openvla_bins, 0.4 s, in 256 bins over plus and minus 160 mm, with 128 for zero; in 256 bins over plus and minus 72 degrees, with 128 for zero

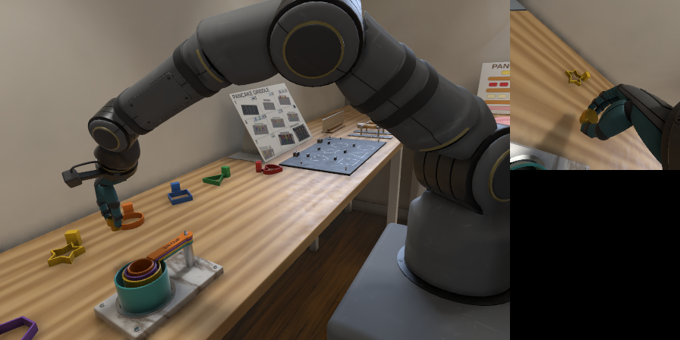R -265 91 612, 7 94 33, -64 -21 74, 24, tips 13 21 104, 20 58 105, 6 58 105. Base. Camera 1254, -7 -94 -33

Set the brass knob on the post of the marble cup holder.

148 122 125 125 90 114 28 128 128 128 128 128 128 128 128 128 128 128 128
